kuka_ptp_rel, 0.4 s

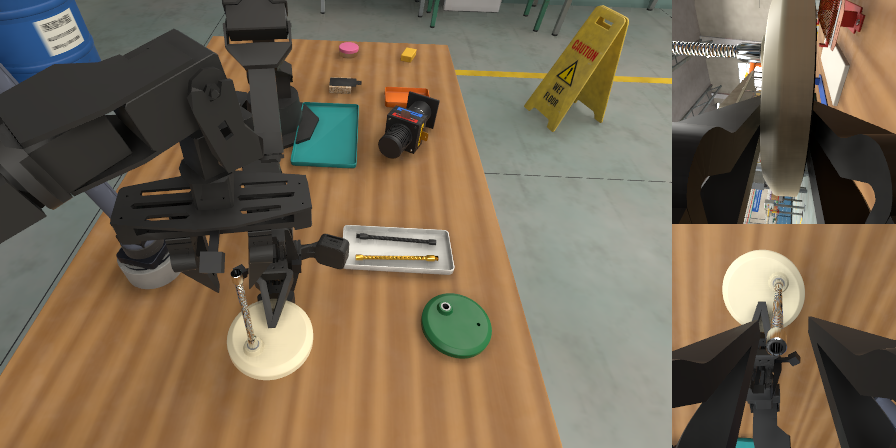R joints 58 8 73 0 103 -56, 261 -141 262, -3 -4 -100, -91 -41 5, 28. L joints 69 37 106 -1 -56 92, 275 -104 105, 34 -94 6, 0 -7 -100, 17. Camera 408 -330 585, -15 65 -75, 97 24 1

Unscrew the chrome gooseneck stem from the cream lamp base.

R: PTP_REL {A1 0.00, A2 -0.14, A3 0.18, A4 0.21, A5 0.09, A6 51.06}
R: GRIP(28.2)
L: GRIP(12.3)
